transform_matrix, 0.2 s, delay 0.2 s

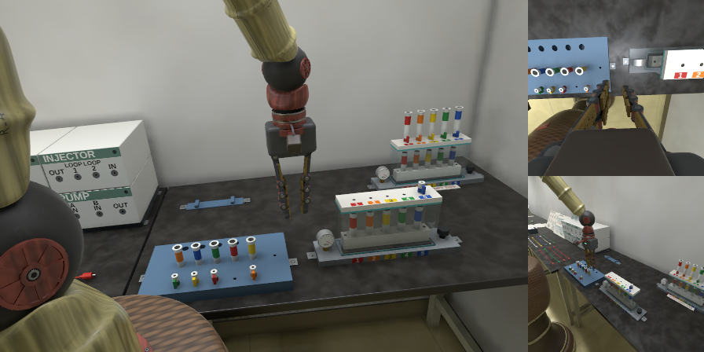R 318 -396 976, 0 -1 -100, -28 -96 1, 26. Base. Camera -278 -142 1352, 86 -28 -43, -35 -93 -9
matrix: 0.959 -0.285 0.002 0.318 -0.285 -0.959 -0.008 -0.396 0.004 0.007 -1.000 0.976; gripper: 0.026
base: 0.000 0.000 0.000

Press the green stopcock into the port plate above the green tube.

matrix: 0.959 -0.284 0.002 0.333 -0.284 -0.959 0.002 -0.302 0.001 -0.002 -1.000 0.956
